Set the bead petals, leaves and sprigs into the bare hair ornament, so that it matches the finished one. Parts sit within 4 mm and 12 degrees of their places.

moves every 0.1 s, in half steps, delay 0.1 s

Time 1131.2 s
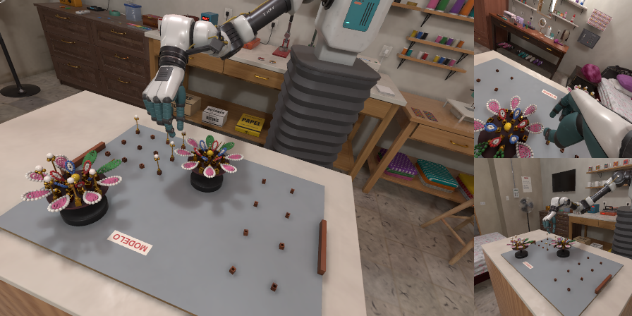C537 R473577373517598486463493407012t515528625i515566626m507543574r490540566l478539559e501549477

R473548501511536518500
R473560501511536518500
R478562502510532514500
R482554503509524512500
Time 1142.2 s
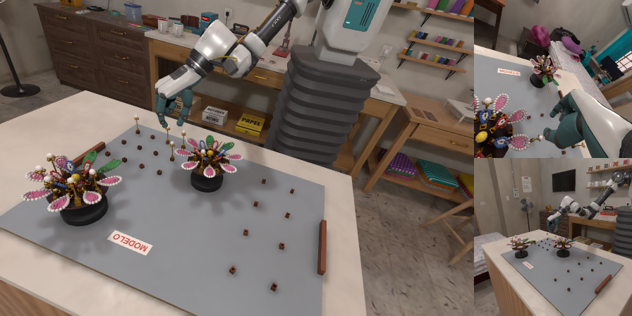C537 R467579388496600497413495450012t515528625i515566625m506544574r490540566l479539559e510558476

R429496573500526500500
R428504576500526500500
R427518574500526500500
R436530567500522500500
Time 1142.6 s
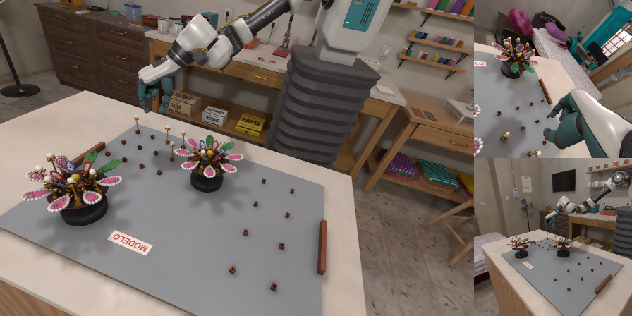C537 R453581401496600497406495465012t515528625i515566625m506544574r490540566l479539559e499550487

R452532551500516500500
R463530539500514500500
R468528536500512500500
R466532536502512499500
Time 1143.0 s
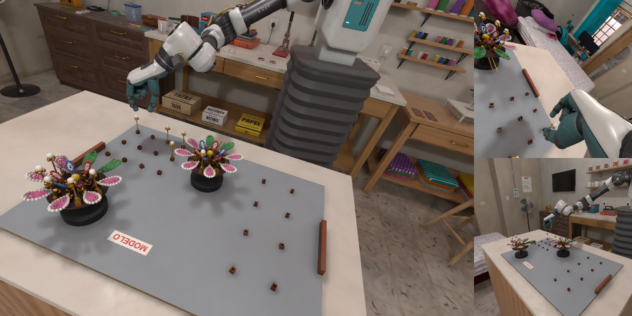C537 R442589413496600498403495478012t515528625i515566625m506544574r490540566l479539559e492541498

R465536539502514499500
R471532531500512500500
R484520519
R496506507
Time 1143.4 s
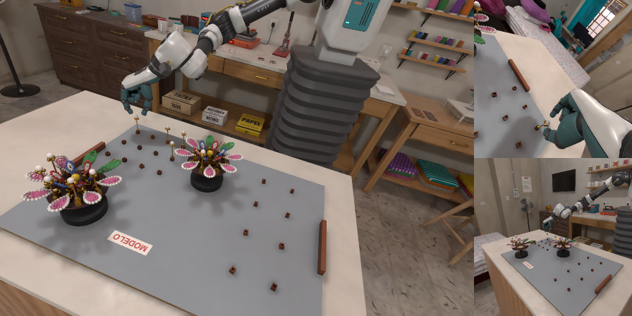C537 R436595419496600498401496485012t515528625i515566625m506544574r490540566l479539559e492541500

hold
hold
hold
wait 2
R501498498
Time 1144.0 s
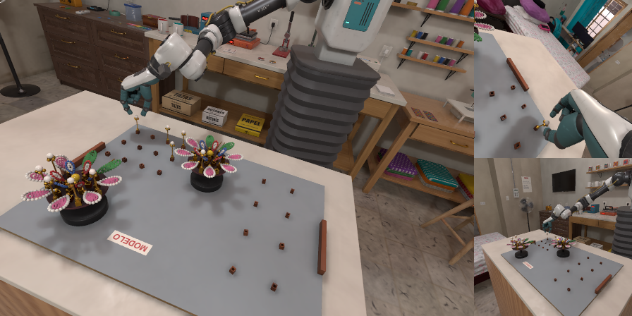C537 R436596419496600499401496485012t515528625i515566625m506544574r490540566l479539559e492541500

hold
hold
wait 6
R502498499
R502500499
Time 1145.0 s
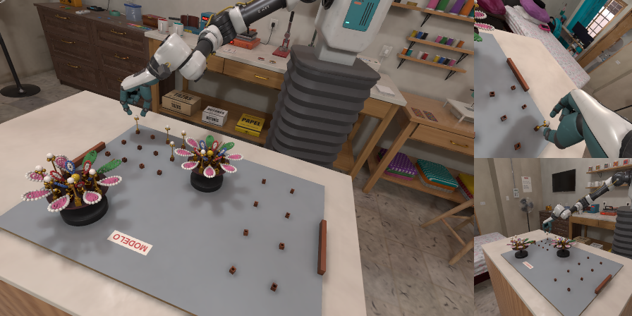C537 R436596419496600499401496485012t515528625i515566625m506544574r490540566l479539559e492542500

R502504499501502502500
R504506499
R504508499
R502508499
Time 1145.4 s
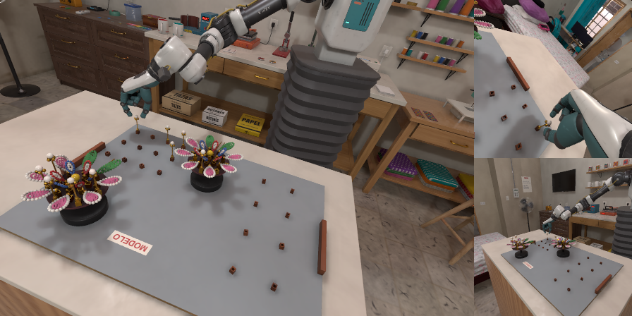C537 R436597418495600499401495486012t515528625i515566625m506544574r490540566l479539559e493544499

R502508499
R502506499
hold
hold
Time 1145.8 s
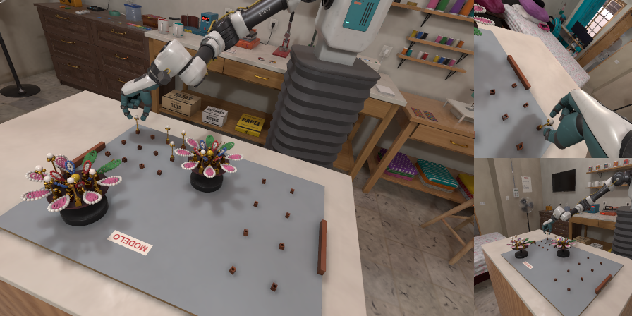C537 R436600418495600499401495486012t515528625i515566625m506544574r490540566l479539559e495546498

R502498501
Rt500506500i500496500
hold
R502496499t500506500i500496500
Rt500506500i500495500
